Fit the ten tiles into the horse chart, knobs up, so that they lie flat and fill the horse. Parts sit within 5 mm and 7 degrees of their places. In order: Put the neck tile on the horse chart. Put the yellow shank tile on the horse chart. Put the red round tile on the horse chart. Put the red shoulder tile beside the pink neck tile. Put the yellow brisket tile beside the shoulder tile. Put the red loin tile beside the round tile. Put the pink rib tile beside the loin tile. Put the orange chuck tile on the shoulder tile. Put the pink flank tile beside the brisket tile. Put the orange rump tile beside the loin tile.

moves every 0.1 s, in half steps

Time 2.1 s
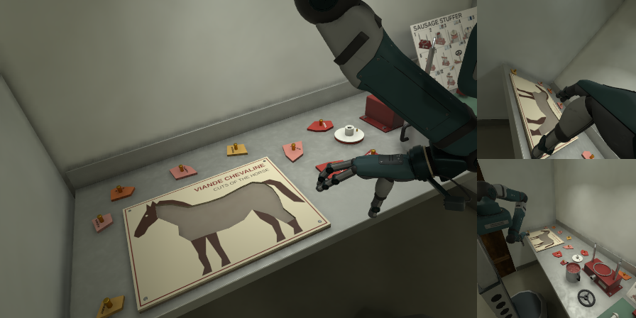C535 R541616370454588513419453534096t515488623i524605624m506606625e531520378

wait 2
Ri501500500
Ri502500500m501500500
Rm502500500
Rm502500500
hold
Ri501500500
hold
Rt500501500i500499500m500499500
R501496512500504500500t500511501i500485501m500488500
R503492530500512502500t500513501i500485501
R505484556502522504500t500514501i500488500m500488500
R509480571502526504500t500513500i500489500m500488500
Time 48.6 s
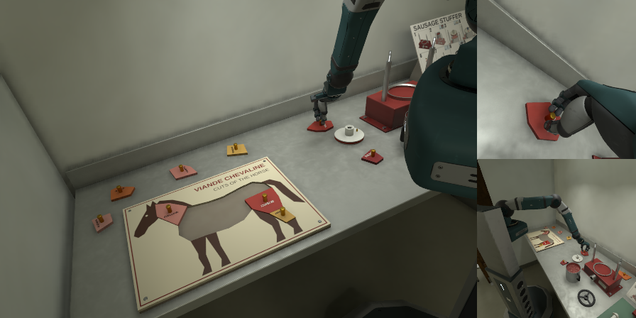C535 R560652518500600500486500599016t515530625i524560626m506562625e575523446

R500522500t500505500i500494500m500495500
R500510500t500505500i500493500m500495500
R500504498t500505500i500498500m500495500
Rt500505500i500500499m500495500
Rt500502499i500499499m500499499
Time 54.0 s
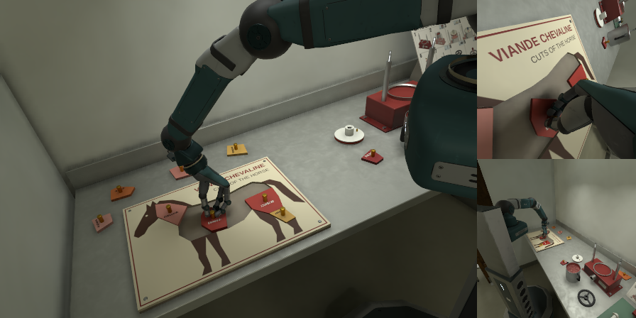C535 R462652408481588455587536534006t516533625i523551625m507557625e509534394

R500492502t500498500i500502500m500502500
R500484502t500496500i500504500m500504500
R500470502t500494499i501511501m500507499
R502464502t499498499i500510500
R500474500t499501499i500507500m500502500
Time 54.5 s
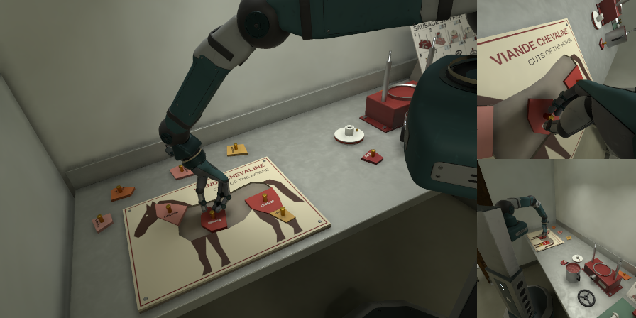C535 R462647408481587455587536534019t516528625i524560625m507563625e508529394

R500490500
Rt500502500
hold
R500496500498498500500t500494500i500507500m500507500
R500480500497488506500t500492500i500509500m500509500
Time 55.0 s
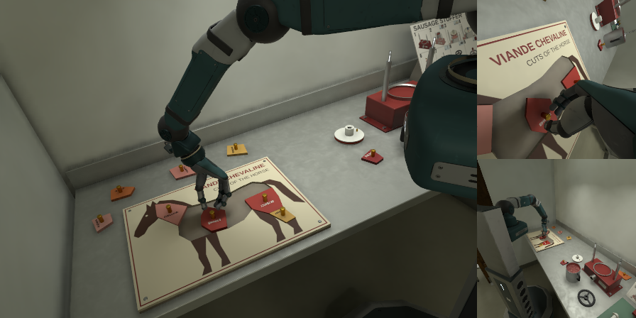C535 R462645408482587454586537535025t515527624i523566625m507567625e508528394

R500464502495476515500
R500462504493458527500
R500474504493444535500
R500484502496434539500t500499500
R498490502500428538500
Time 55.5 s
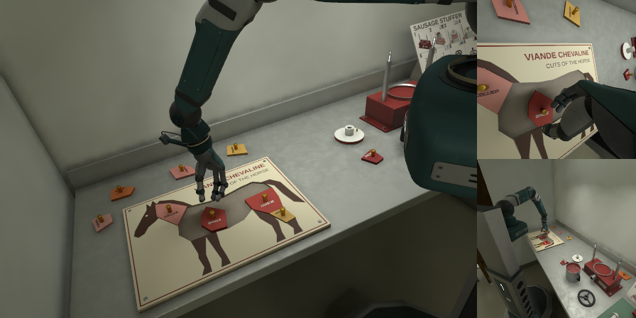C535 R462638408483580442550558565035t515522624i523572625m507572625e511512395

R498494500505426536500
R498496500509426535500
R498496498515428535500
R498498498519428532500
R498498496523426528500
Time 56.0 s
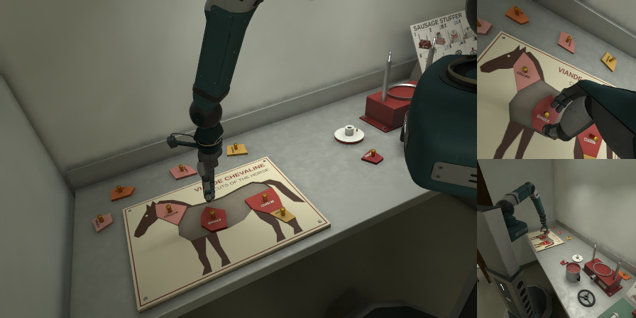C535 R461637408497584445481553583035t515522624i523572625m507572625e513503395

R498498496527426528500
R497498494531428525500
R499500492534430523500
R499500492538434522500
R501500492538438520500
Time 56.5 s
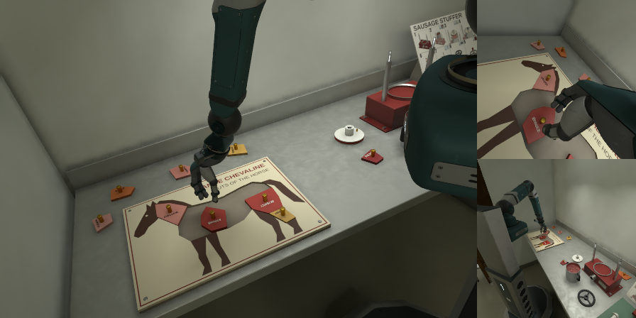C535 R461637408505597475425520563035t515522624i523572625m507572625e513500393

R501500492536446515500
R501500492531456511500
R499502494525468510500
R502502496517478506500
R500502496510488503500
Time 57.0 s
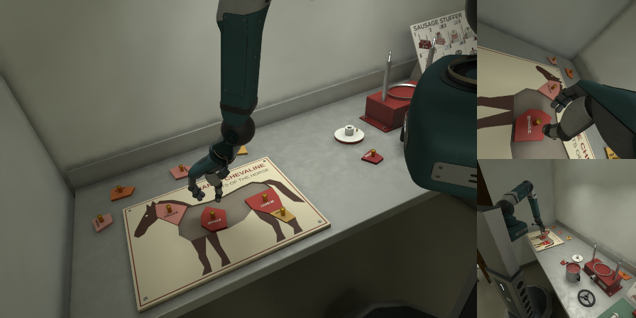C535 R462637407501600499408501538035t515522624i523572625m507572625e513500391

R500500498504494502500
hold
hold
hold
R500524496498502502500t500505500i500496500m500495500
R499550492
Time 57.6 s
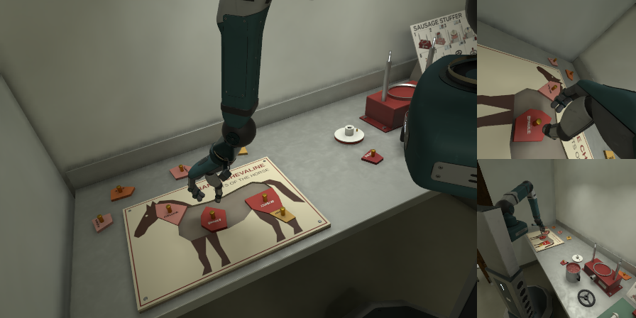C535 R461639407500600499407500538033t515523624i523571625m507571625e512502391

R501562492498502500500t500505500m500495500
R499558494498502500500t500505500i500496500m500495500
R500544496t500504500m500495500
R500528498t500504500i500496500m500495500
R500514500t500504500i500496500m500495500
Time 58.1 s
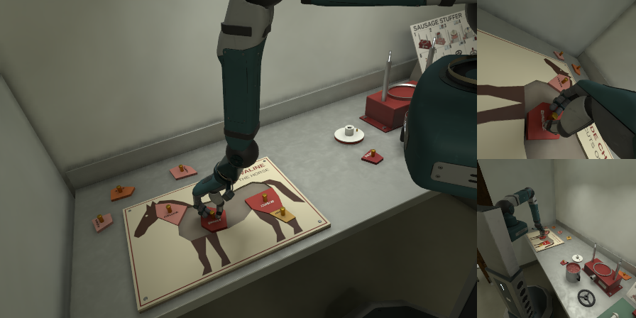C535 R461652406500600498408500539018t515530624i523565625m507562625e509513392

Rt500504500m500495500
Rt500504500i500496500m500494500
Rt500505500i500496500m500494500
Rt500505500i500496501m500499500
Rt500500499i500496500
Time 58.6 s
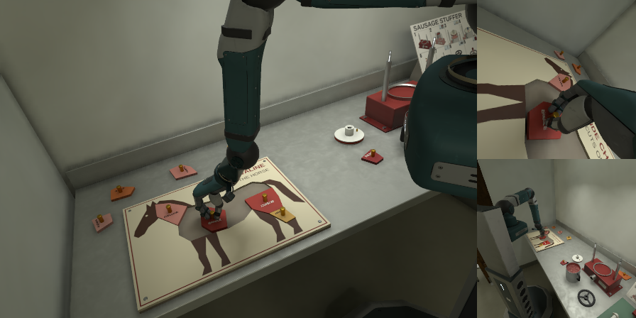C535 R461652406499600498408500539008t516535625i523559626m507557626e509514392

Ri500495500
Ri500494499
Ri500495500
Rt500503500i500500499m499498499
Rt500507498i500499499m499496498
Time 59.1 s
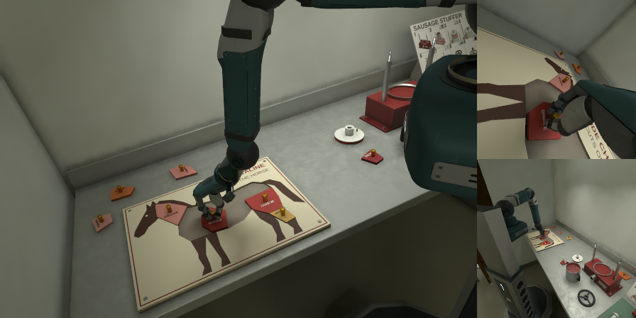C535 R461652406499600498408500539007t515533624i524553626m507557626e509514392

Ri500500499
Ri499498500m500497499
R500494500t500504499i499498499
R500486500
R500472500t500505499
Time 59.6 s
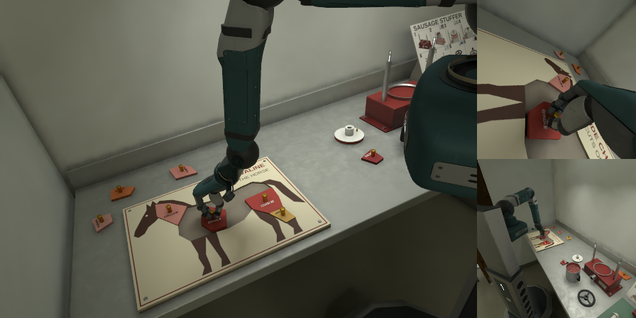C535 R461651406499600498408500539005t515535624i523554625m506556625e509513392

R496458498
R485438495502496500500m500496499
R471428489502492500500t500506498i500497499m500496498
R448454481502490498500t500507498
R435494476502488498500i499497499
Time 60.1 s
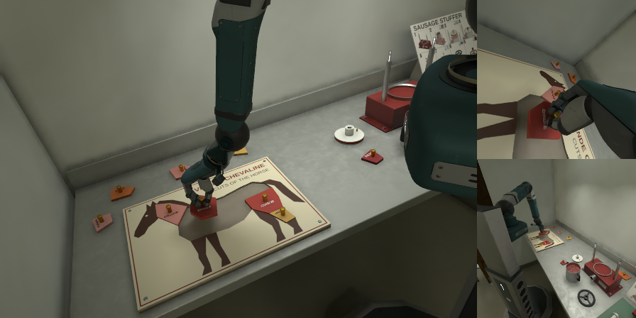C535 R455638403500600499406500534004t515536624i524554625m506556625e511502388

R446530481
R467544487500496500500
R487540495
R496526498
R500514498
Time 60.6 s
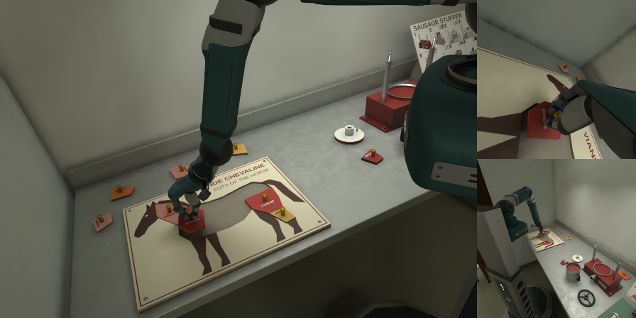C535 R447646401501600499405501530004t515536624i523554625m507556625e507512386

R500506498500500502500
R500502500
hold
hold
R500506498504494498500t500505499i500498500
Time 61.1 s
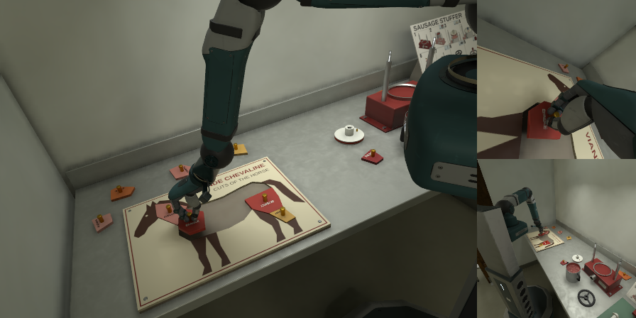C535 R447647401500600499405500530004t515536624i523554625m507556625e507513386

R500512498506490497500m500497499
R500516498506492497500t500504499
R500516500i499499499
R500514500
R500512500t500503499
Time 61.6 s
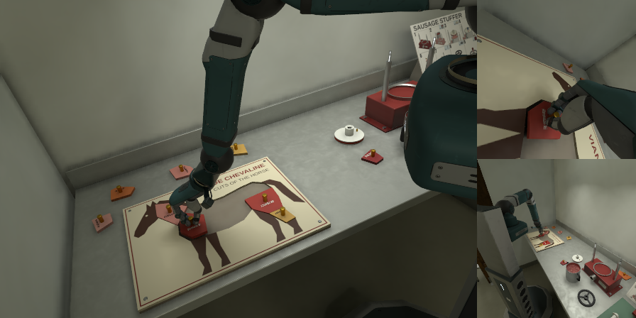C535 R447651401501600503403501525005t515535624i523554625m507556626e507516386

R500508500i500499500
R502506500
R500504500
hold
R498502496m500498499
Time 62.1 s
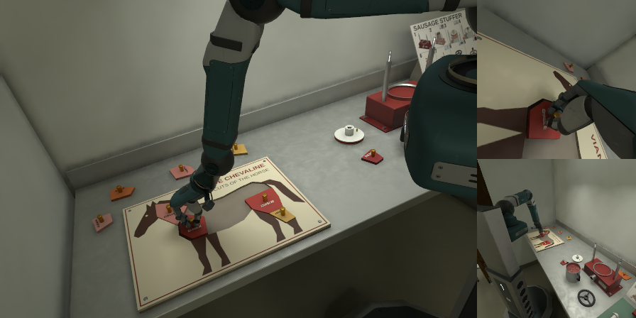C535 R447652401501600503403501525005t515535624i524554625m507556625e506518386

R495502492498500500500
R493502491
hold
R498500496
hold
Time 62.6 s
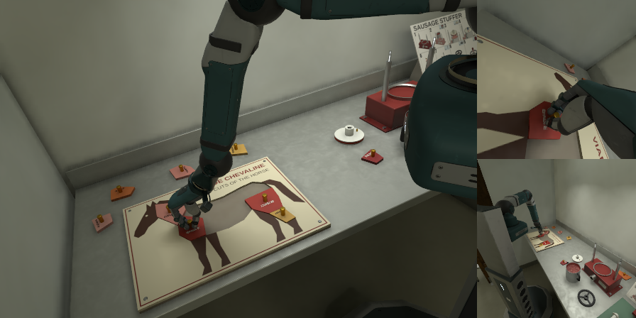C535 R446652399501600502403501525005t515535624i524554625m507556625e506518385

hold
Rt500503499
Rt500501500m500499500
Rt500499500i500501500m500501500
Rt500497500i500504500m500503500
Rt500495500i500506500m500505500
Rt500483499i500519500m500517499
Rt500481499i500515500
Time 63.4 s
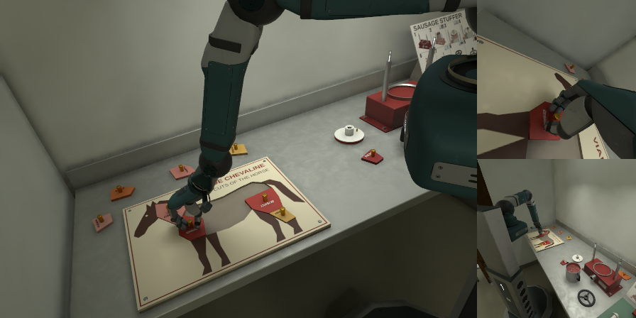C535 R446652399501600502403501525029t515523624i524566625m507568625e506518385

Rt500488500i500513500m500511500
Rt500499500i500508500m500503500
Rt500504500i500504500
Rt500504500
R500498500
R500494500
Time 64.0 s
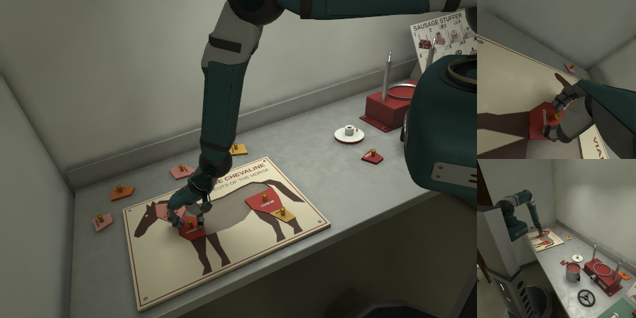C535 R446652399501600502403501525041t515519624i524576625m507574625e506518385

R500480502i500499500
R500464504500502502500
R507446515501506512500
R517438531502514526500i500499500
R529450553502524544500
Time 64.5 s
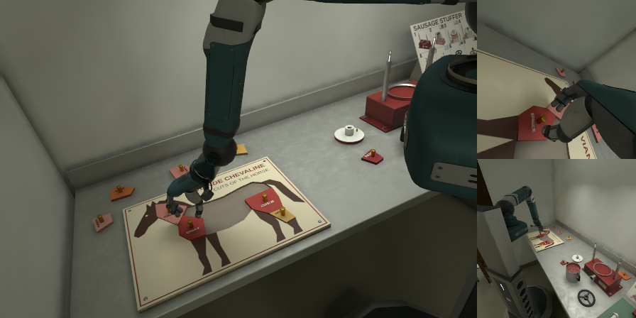C535 R447642402492600503405492530040t515520624i523575625m507574625e508509387

R539468577503532556500
R545484594502536560500
R548492604500538558500
R553498611495538551500
R553500617492538541500
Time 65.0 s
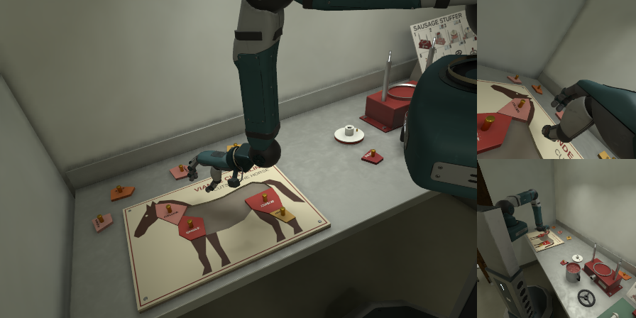C535 R456636425449585512433452556039t515520624i523574625m507574625e513518401

R552500624485538530500
R550500626478538518500
R548500626469536507500
R546498626462536498500
R544496624455536488500
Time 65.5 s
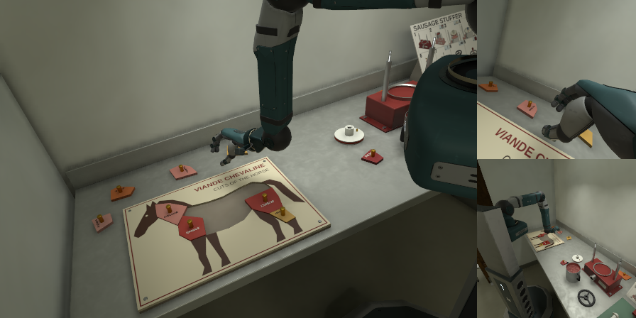C535 R468636456442581512463461584039t515520624i523574625m507574625e524520417

R544498620450536483500
R541496617448536479500
R541496615446536477500
R538496607445534475500
R537498597449530475500
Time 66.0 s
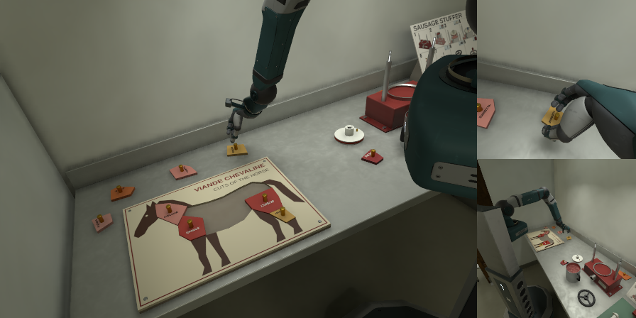C535 R477636484457590487490510599039t515520624i523574625m507574625e535513427

R532498581456526478500
R526500566464522481500
R520500546475516486500
R515500529483510492500
R510500517491504495500
